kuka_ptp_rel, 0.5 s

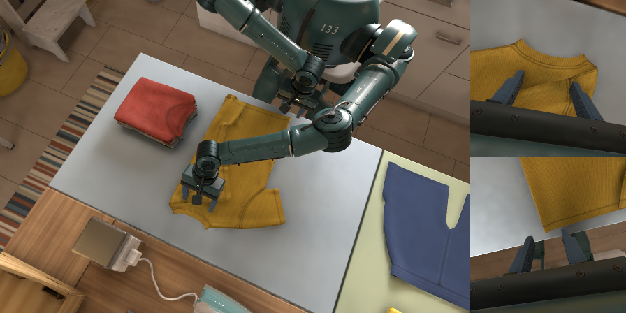R joints 123 -7 -105 108 -62 67 88, 260 88 76, 1 -5 -100, 28 -96 5, 44. L joints 99 4 -116 55 -88 64 -112, 653 56 23, 36 7 -93, 26 -96 3, 75. Torso joints 331. Base. Camera 780 275 978, -30 -23 -93, -65 76 2

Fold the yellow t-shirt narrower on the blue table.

R: PTP_REL {A1 -0.35, A2 -0.20, A3 -0.54, A4 0.16, A5 -0.50, A6 -0.54, A7 0.23}
L: PTP_REL {A1 4.60, A2 2.91, A3 -0.30, A4 4.05, A5 3.62, A6 2.05, A7 -0.89}
L: GRIP(72.0)
